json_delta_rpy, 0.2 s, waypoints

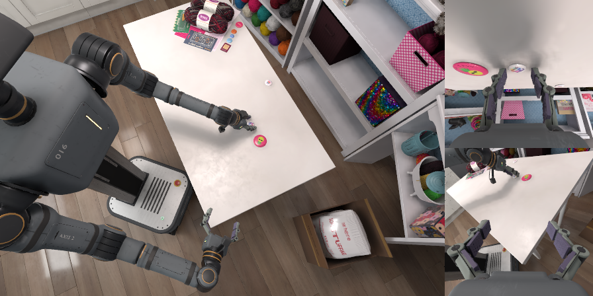R 506 -17 861, -6 90 -43, 94 -10 -34, 106. L 478 435 762, 45 42 -79, -68 73 0, 50. Camera 523 -84 1832, -11 31 -94, 94 34 0

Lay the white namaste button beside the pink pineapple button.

{"right": {"position": {"x": 0.1, "y": -0.2, "z": -0.1}}, "left": {"position": {"x": -0.2, "y": 0.7, "z": 4.6}}}
